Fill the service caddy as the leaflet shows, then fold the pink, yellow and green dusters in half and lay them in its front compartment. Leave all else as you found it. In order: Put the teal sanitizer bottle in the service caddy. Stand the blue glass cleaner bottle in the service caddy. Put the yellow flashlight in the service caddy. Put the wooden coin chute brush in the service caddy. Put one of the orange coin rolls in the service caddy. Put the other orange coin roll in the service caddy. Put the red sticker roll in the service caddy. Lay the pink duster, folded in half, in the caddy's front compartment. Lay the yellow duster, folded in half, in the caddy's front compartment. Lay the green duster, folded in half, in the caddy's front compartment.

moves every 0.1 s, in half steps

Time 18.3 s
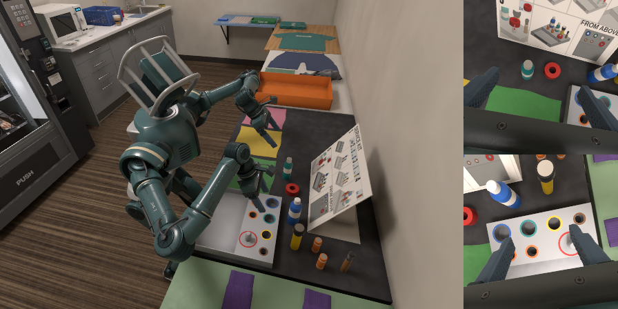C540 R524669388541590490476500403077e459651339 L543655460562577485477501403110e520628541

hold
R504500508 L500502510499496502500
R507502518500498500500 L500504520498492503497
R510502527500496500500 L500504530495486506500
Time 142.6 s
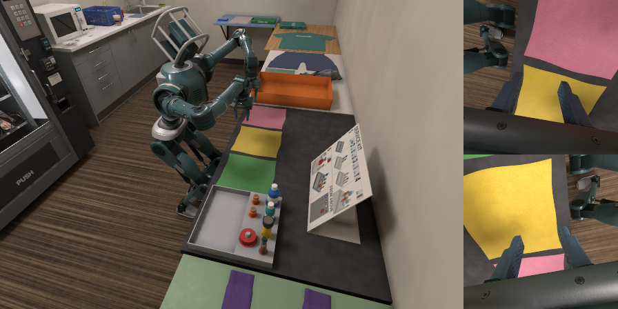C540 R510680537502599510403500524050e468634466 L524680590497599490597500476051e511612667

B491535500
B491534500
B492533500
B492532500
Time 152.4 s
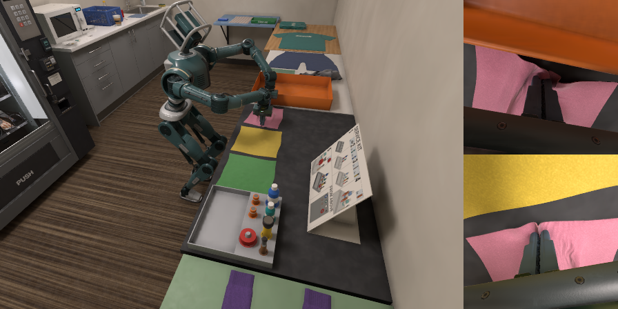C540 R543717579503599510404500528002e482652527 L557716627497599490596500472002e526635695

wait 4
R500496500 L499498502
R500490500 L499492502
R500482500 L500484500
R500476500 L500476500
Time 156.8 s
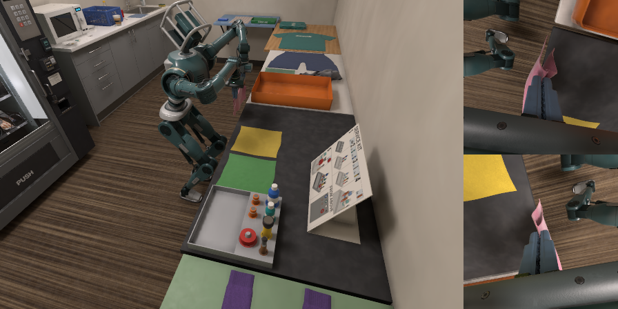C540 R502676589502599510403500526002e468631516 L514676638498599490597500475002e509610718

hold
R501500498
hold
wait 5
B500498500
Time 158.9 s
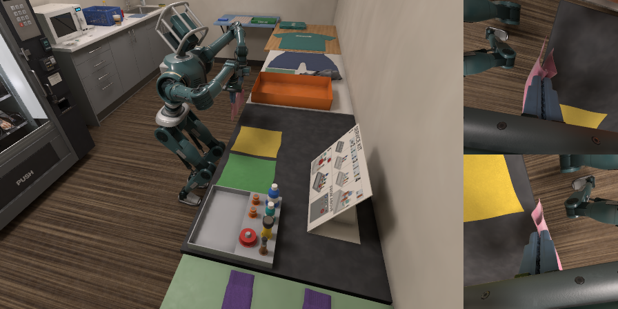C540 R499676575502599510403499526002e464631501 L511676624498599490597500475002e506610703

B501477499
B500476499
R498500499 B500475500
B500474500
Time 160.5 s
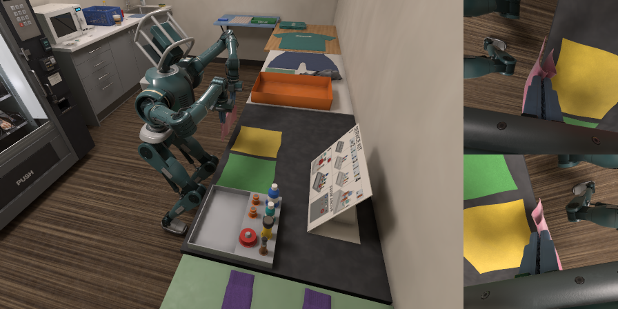C540 R485676521502599510403499526002e451631448 L498676570498599490597500474002e493610650

B500462500
B501461500
B501460499
B500460499
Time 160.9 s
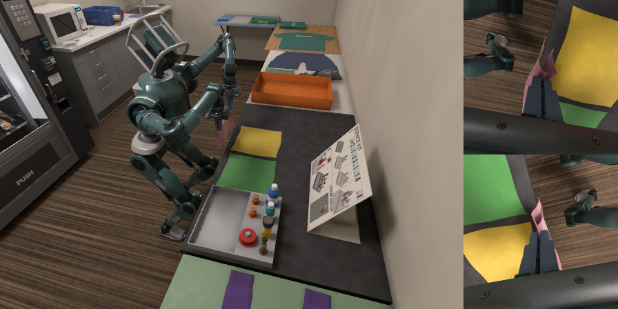C540 R481676504502599510403499526002e446631431 L493676553498599490597500474002e489610633

B500460500
B500459500
B500459500
B500460500
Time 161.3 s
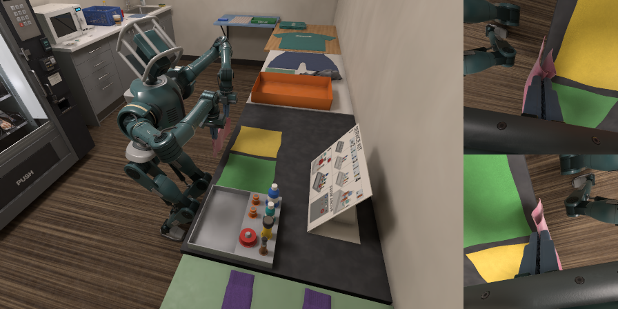C540 R476676486502599510403499526002e442631414 L489676535498599490597500474002e484610615

B501460500
B501460500
B500460500
B500460499
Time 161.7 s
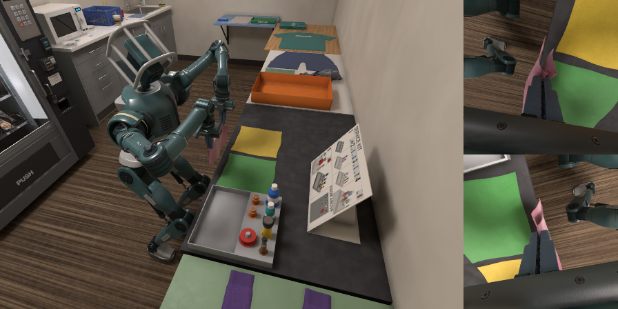C540 R472676469502599510403499526002e437631396 L485676518498599490597500474002e480610598

B500460499
B500461500
B500461500
B501462500
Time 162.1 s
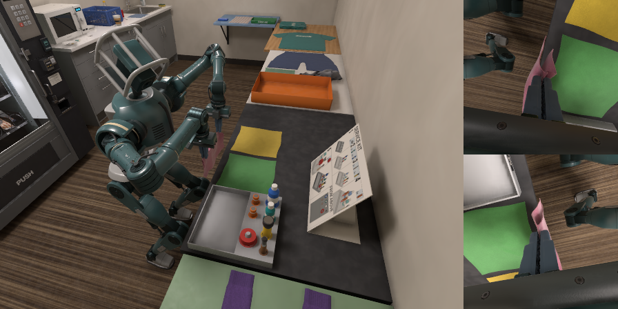C540 R467676452502599510404500526002e433631380 L480676501498599490597500474002e476610581

B501462500
B500463500
B500464500
B500465500
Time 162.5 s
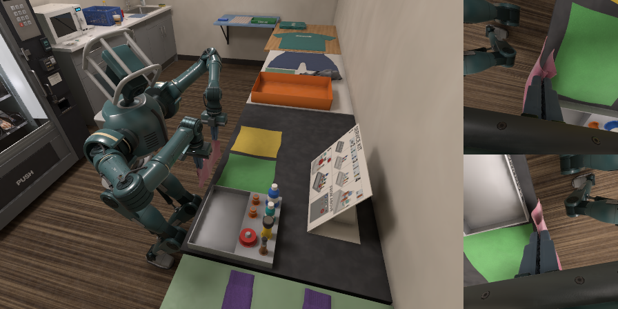C540 R463676436502599510404500526002e429631364 L476676485498599490597500474002e472610565

B500466499
B500466499
B500467500
B501469500
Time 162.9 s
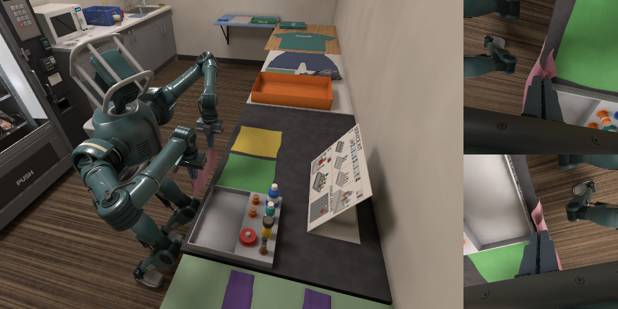C540 R459676422502599510404500526002e425631349 L472676471498599490597500474002e468610551

B501470500
B500471500
B500472500
B500474500
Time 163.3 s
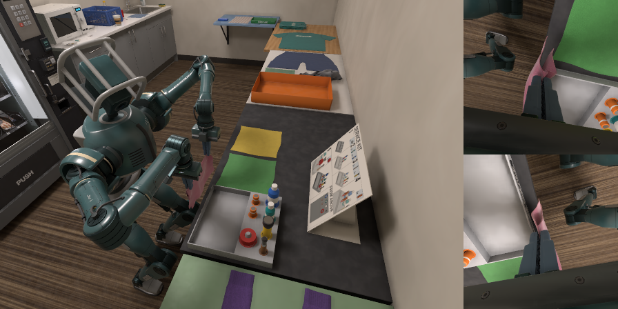C540 R456676409502599510404500526002e422631336 L469676458498599490597500474002e465610538

B500475500
B500476500
B500477500
B500479499
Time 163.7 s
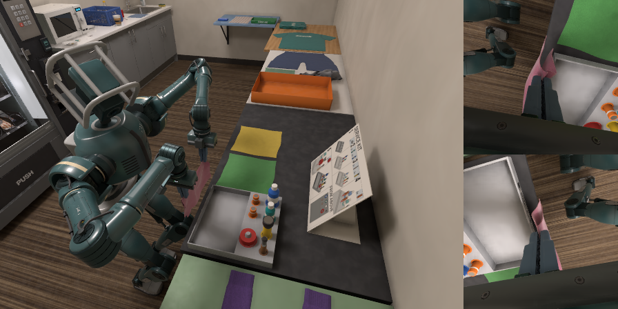C540 R454676400502599510404500526002e419631326 L467676449498599490597500474002e462610528

B500481499
B500482500
B500483500
B500485500
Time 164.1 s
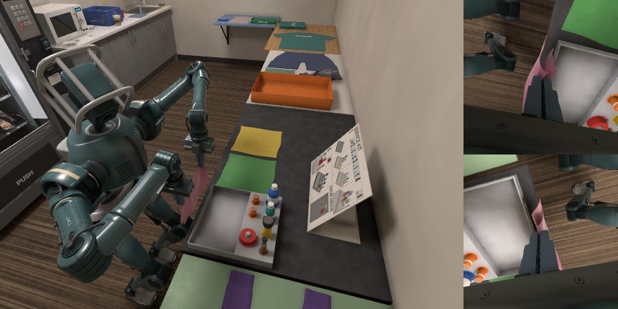C540 R451676391502599510404499527002e417631318 L464676440498599490597500474002e460610520

B500487500
B501489500
B501490500
B500492500
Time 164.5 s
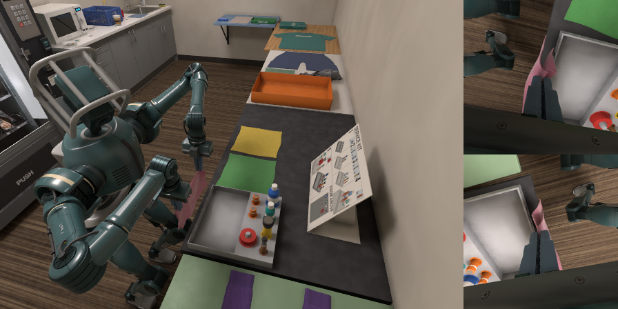C540 R450676386502599510404499527002e416631313 L463676435498599490596500474002e459610515

B500493500
B500495500
B500497500
hold
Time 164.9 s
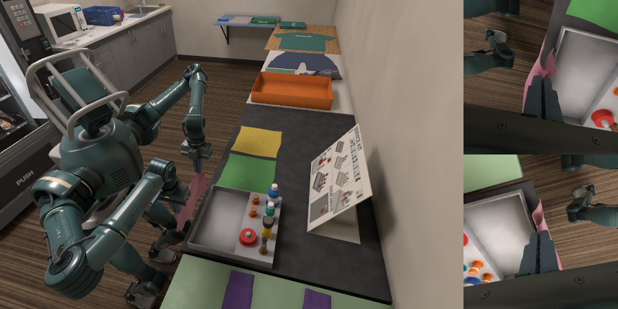C540 R450676384502599510404499527002e415631311 L463676433498599490596500474002e458610513

hold
hold
hold
hold
R500506503 L500506503
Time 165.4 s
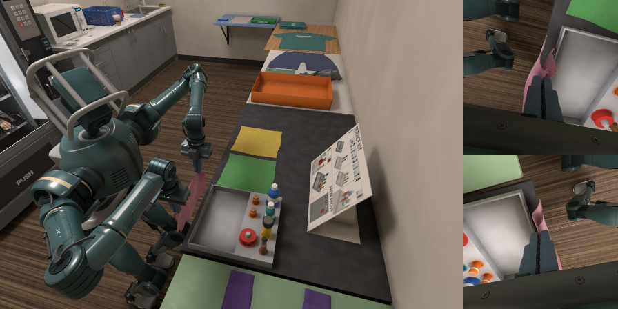C540 R450676384502599510404499527002e415631311 L463676433498599490596500474002e458610513

R504512505 L504510505
R505516506 L505516506
R507518508500498500500 L507520508
R512522507 L511524508
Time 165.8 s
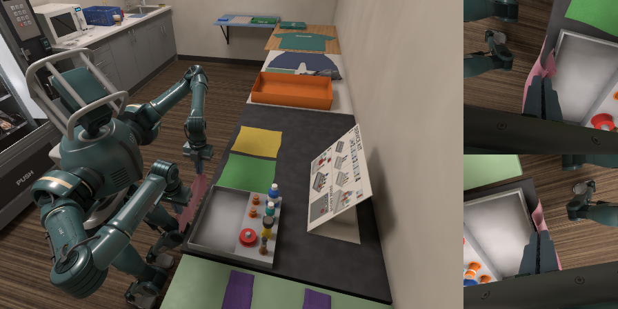C540 R451680385502599510403499526002e417633312 L464680434498599490596500474002e459612514

R521524506 L518526506
R527522500 L527522500
R530516493 L532516494
R532512491 L533512492
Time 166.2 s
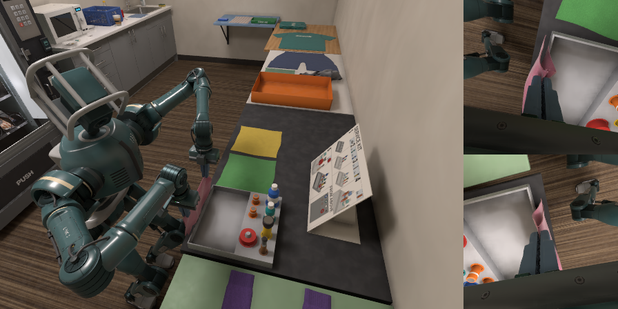C540 R457684385502599510403499526002e419635313 L470684434497599490597500474002e461615513

R533512492 L532510494
R533512492 L532512494500498500500
R533514490 L532516491
R532516491 L532516491500500500500e509504484
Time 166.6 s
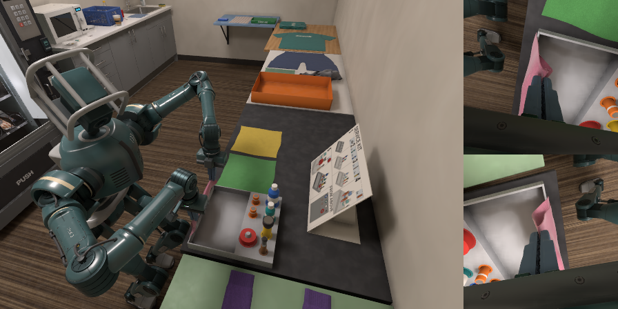C540 R464687383502599510403499526002e421637315 L477687432497599490597500474002e463617510

R530518493 L530518493
R530518493 L529518494
R529518492 L530518493
R529518492 L530518493
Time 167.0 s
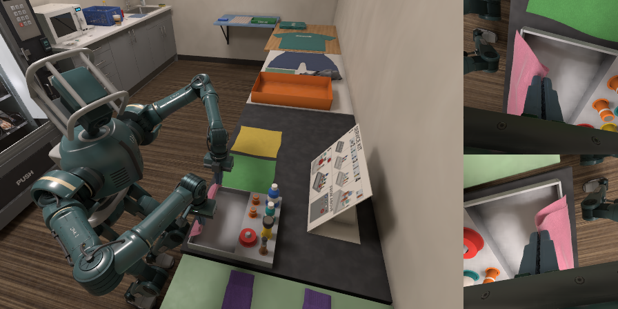C540 R471691381502599510403499526002e423640316 L484691430497599490597500474002e466619507

R529520492 L530520493
R529522492 L529522494
R528522493 L526524495
R525524494 L525524494
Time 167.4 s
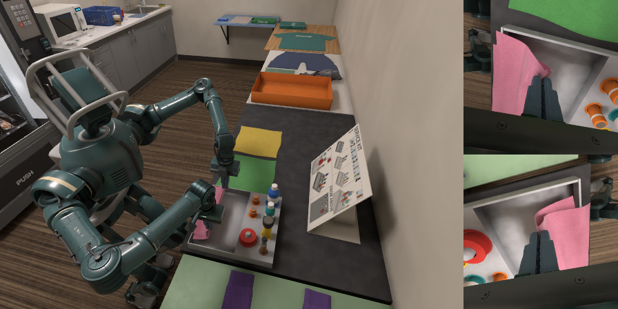C540 R477696380502599510403499526002e425642318 L490696429497599490597500474002e468622504

R525526494 L525526494
R525526494 L525526494
R525526494 L524526495
R525526494500500497500 L524526495
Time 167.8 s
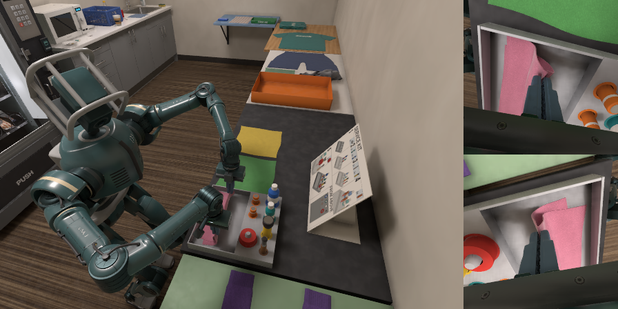C540 R482701379502599510403499526002e427645320 L494701427497599490597500474002e470626501

R523526492 L525526494
R522528494 L524526495
R522528494 L522528494
R522526494 L521528496
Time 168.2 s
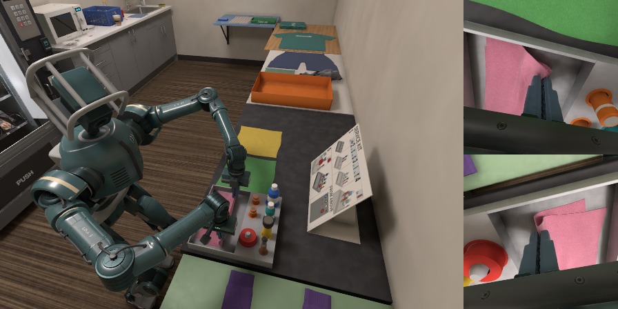C540 R487708377503599510403500525002e429648322 L500708426497599490597500474002e472630497

R520526493 L521526496
R519524494 L520522497e505508484
R516518495e508500509 L517518498
R512512497 L512512497
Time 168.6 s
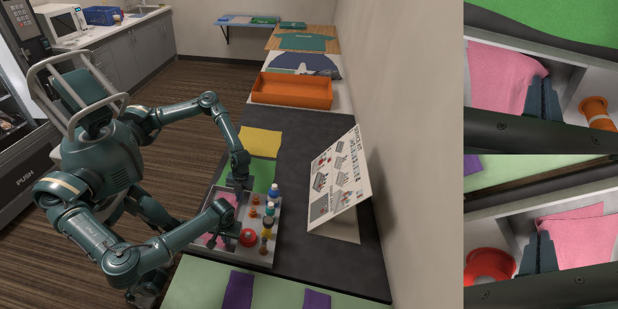C540 R491713376503599510403500525002e430650324 L504713425497599490597500474002e473633494

R510508497 L510510497
hold
hold
hold
hold
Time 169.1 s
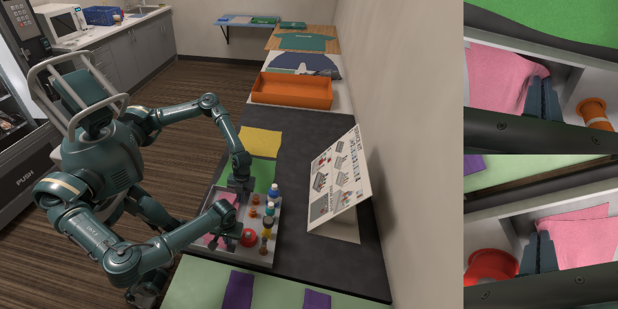C540 R492713376503599510403500525002e431650325 L505713424497599490597500474002e473634493

R501500498500500500510
R504500498500500500519
R506500499
R504500501
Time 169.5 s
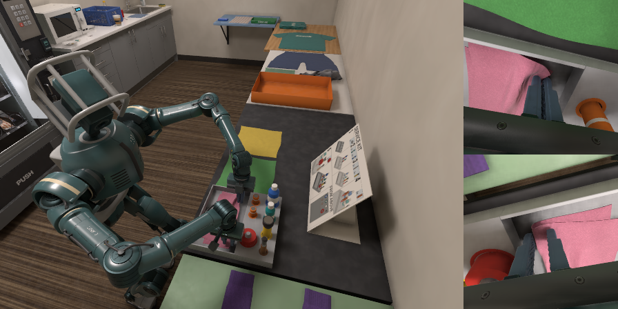C540 R492713375503599510403500525019e431650325 L505714425497599490597500474002e473634493

R503498500
R503496500
R504488501
R503482500
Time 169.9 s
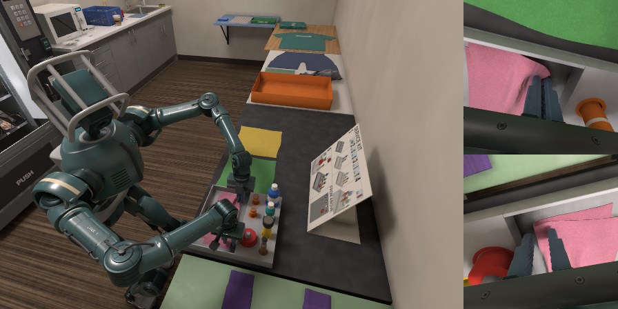C540 R493713375503599510403500525021e431650325 L505714425497599490597500474002e473634493

R501476498
R500474500
R497474500
R490478503500500500494
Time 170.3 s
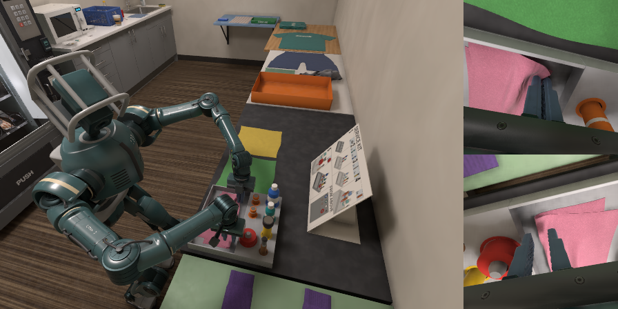C540 R493707375503599510403500525021e431647325 L505714424497599490597500474002e473634493

R478486509
R467494518500500500488
R460504523
R462514524500500500493
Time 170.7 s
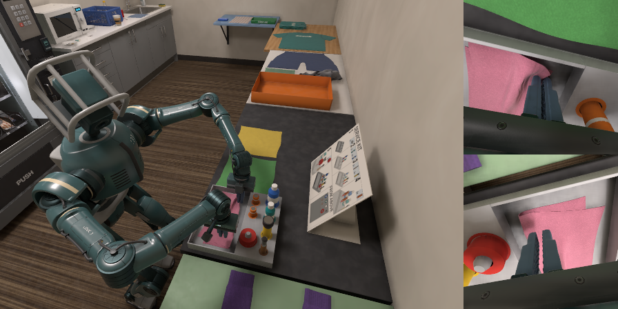C540 R487705379503599510403501525007e429646323 L505713424497599490597500474002e474634493

R471520518
R482520514
R492514507
hold
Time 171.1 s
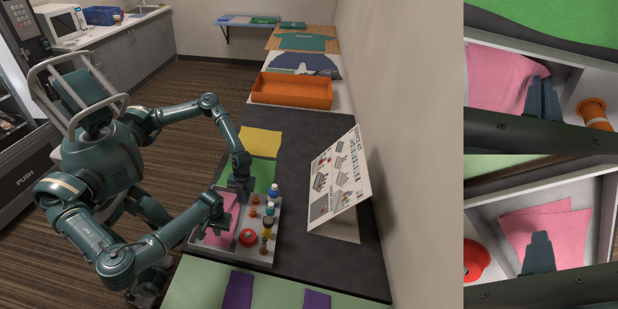C540 R483709382503599510403501525000e429648322 L505714424497599490597500474002e474634493

hold
hold
R506508495
R513518492
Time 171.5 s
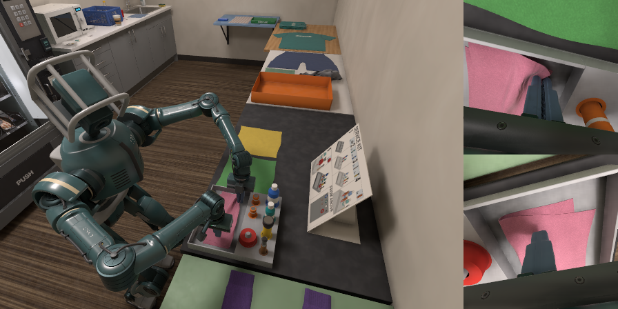C540 R483710382503599510403501525000e429648322 L505713424497599490597500474002e474634493

R515522494
R514518495
R510514497
R504510498
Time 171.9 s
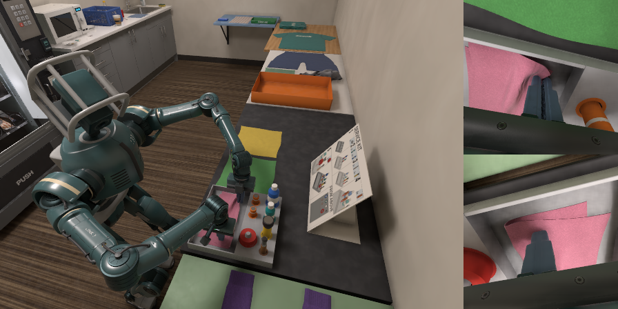C540 R486714380503599510403500525000e430651323 L505714424497599490597500474002e473634493

R500506500
R500506500
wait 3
R500502500
R500504500
R500504500
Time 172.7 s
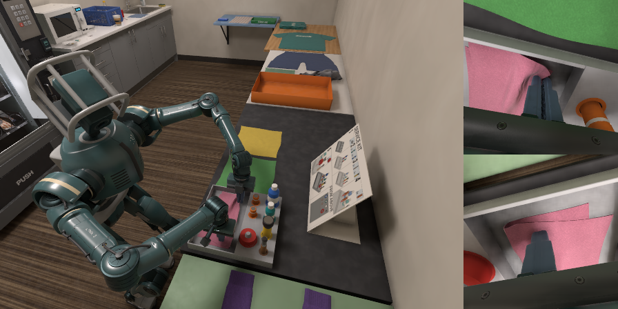C540 R486715380503599510403500525000e430651323 L505713424497599490597500474002e474634493

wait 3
R503502500
R507502498
R508502496
R509502494
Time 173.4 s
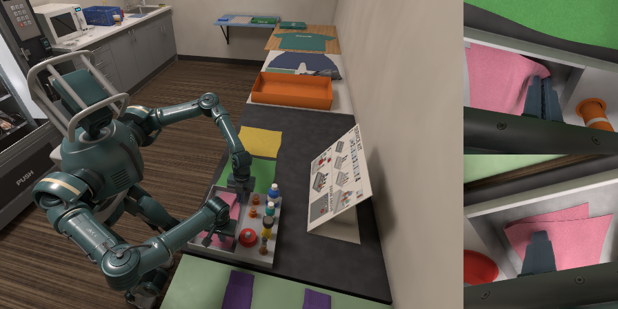C540 R487715380503599510403500525000e430651323 L505713425497599490597500474002e474634493

R510502493
R512502494
R509502494
R505502496
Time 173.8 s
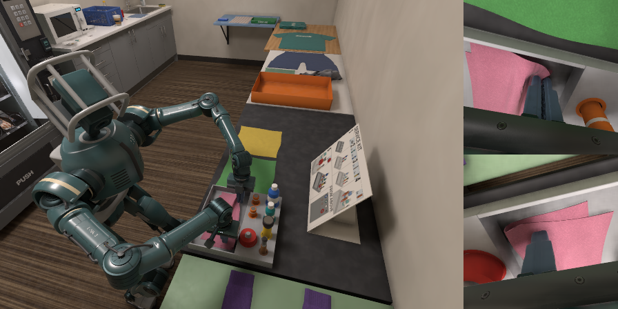C540 R489715379503599510403500525000e431652324 L505713424497599490597500474002e473634493

hold
hold
R500496500
R500488500
R500478500500504500500
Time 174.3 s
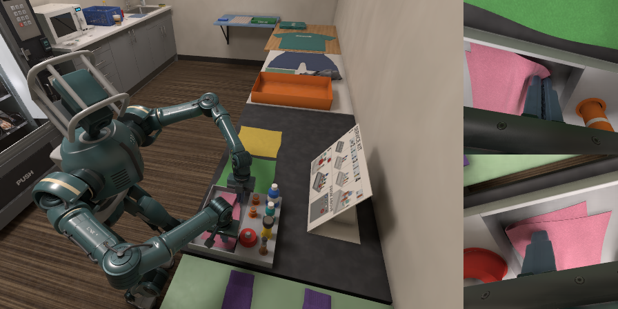C540 R489714378503599510403500526000e431651324 L505714424497599490597500474002e474634493

R496472502500506500511
R488478503504514498500
R480490503507522498519
R476494502507526498500
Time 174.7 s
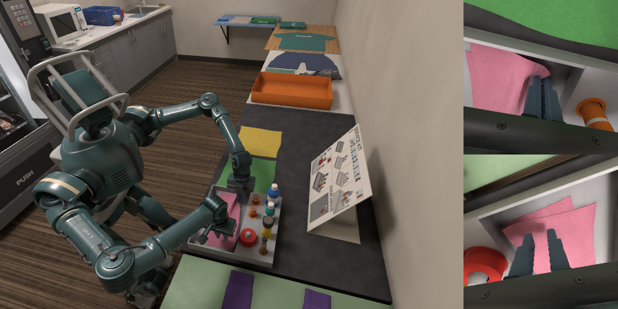C540 R486710379506599513407501538020e428649321 L505713424497599490597500474002e473634493

R476494502505526496511
R478494503505526496500
R476494505505526496510
R475494504507526498500e480488480
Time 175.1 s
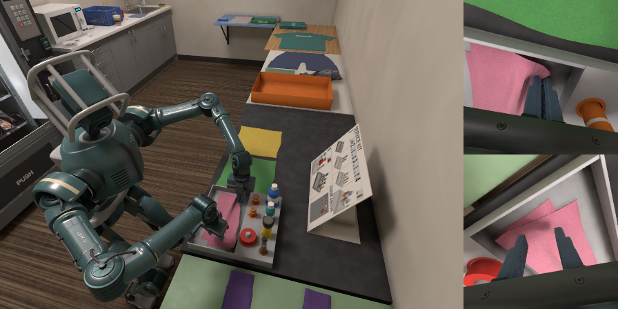C540 R481709380511598514415502553039e424649317 L505714424497599490597500474002e473634493

R476494502507526498510e480492480
R479496502505526496500e484496485
R479500502505524496500e484500485
R483510500503516500500
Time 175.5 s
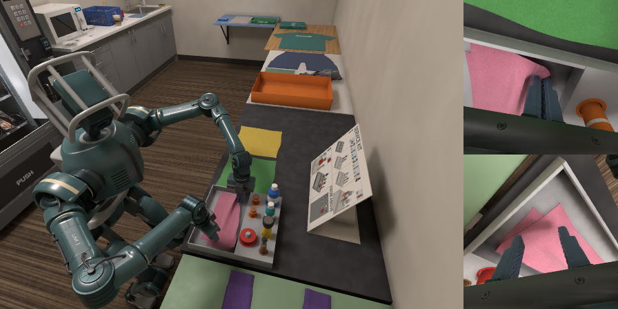C540 R476708380517597516428501569049e420648313 L505714425497599490597500474002e473635493

R487520498503508500500
R492524497
R497516498
R498508499
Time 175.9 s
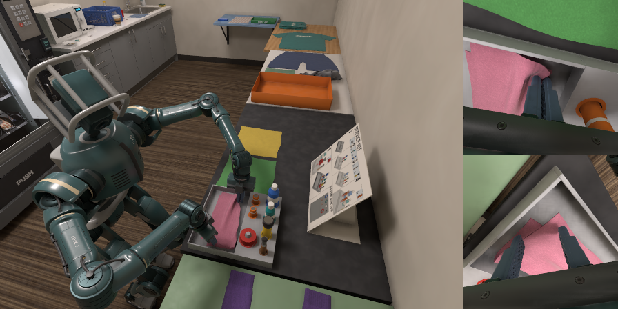C540 R475712380518597517430501571049e418650311 L505713424497599490597500474002e473634493

hold
hold
hold
R503504502
R505510506
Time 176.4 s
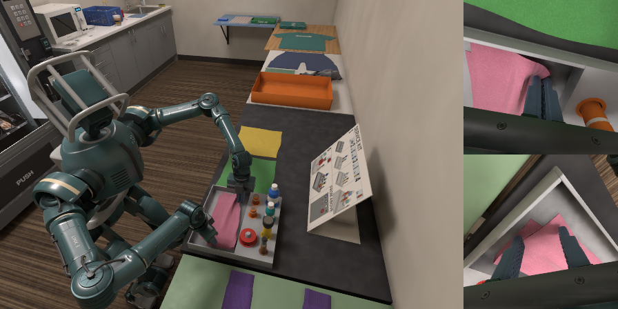C540 R475713380518597517430501571049e419650312 L505713424497599490597500474002e473634493

R504512505
R502510501
R500508500
R500506500
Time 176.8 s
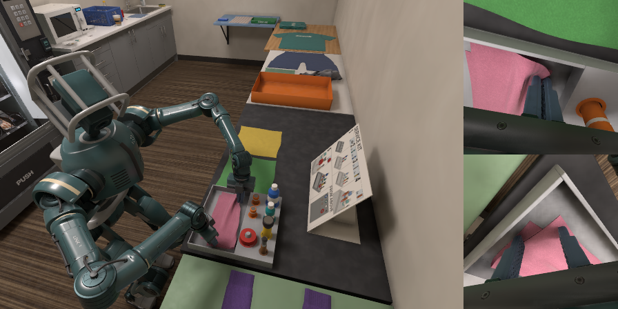C540 R475715380518597517430501571049e419651312 L505713424497599490597500474002e473634493

R500504500
R500504500
hold
hold
R497504500500500500496
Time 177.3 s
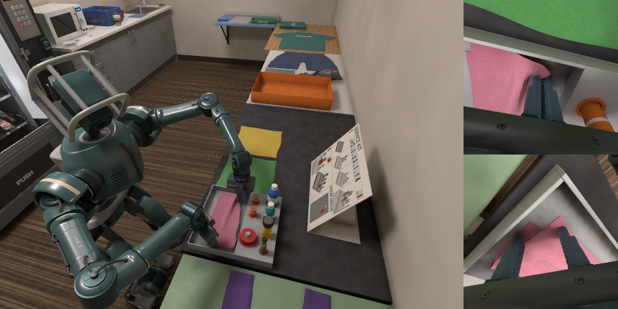C540 R475715380518597517430501571047e419651312 L505713424497599490597500474002e473634493

R497504500500500500490
R496504499
R497504498499500502497
R497504498
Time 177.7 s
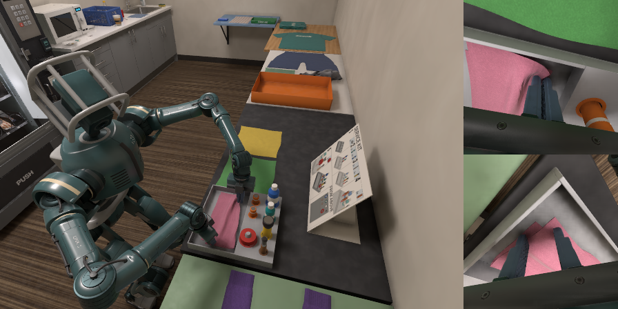C540 R475715381518597516430501571036e419651312 L505713424497599490597500474002e473634493

R497504498500500500495
R495504496
R496504499500500500495
R496504499
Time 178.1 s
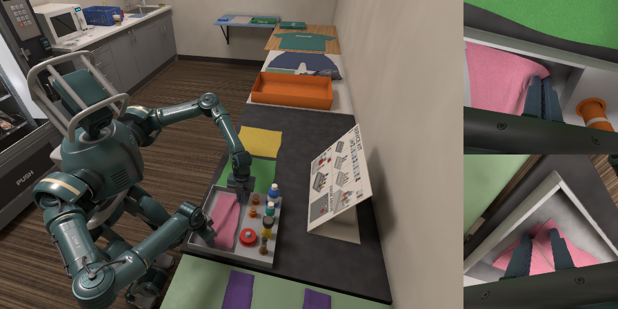C540 R474715380519597516430501571026e419651312 L505713424497599490597500474002e473634493

R496504499499500502496
R494504498
hold
R497504498
hold
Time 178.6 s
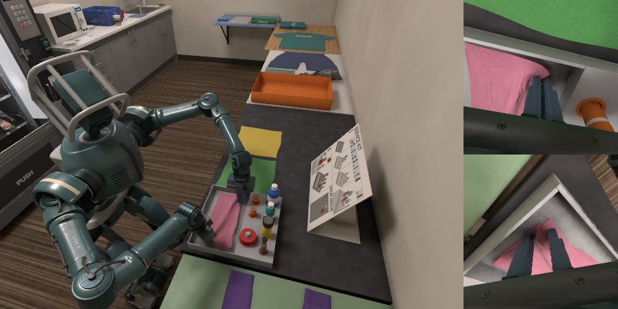C540 R473715380518597516430501571022e418651311 L505713424497599490597500474002e473634493

hold
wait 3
L503500500500500500510
L506500499500500500519
hold
